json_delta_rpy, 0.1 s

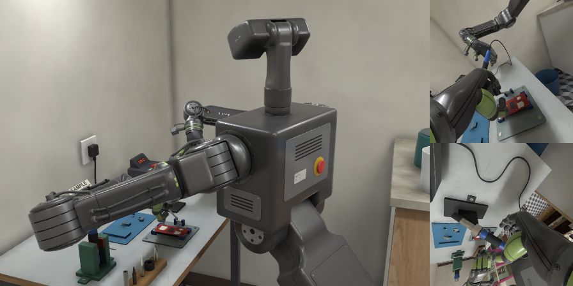R 432 -90 130, -30 90 -31, -42 -42 -80, 65, tips 15 7 124, 21 87 126, 4 87 125, -12 87 122, -28 90 109. L 324 87 75, 0 -41 -91, -32 86 -39, 11, tips 17 -29 105, 18 -65 105, 6 -44 68, -10 -40 61, -21 -40 55. Base. Camera -571 893 657, 63 -71 -30, -75 -66 -1

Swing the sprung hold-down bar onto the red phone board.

{"right": {"grip": 0.68}, "left": {"position": {"x": -2.0, "y": 6.8, "z": -12.0}, "grip": 0.20}}
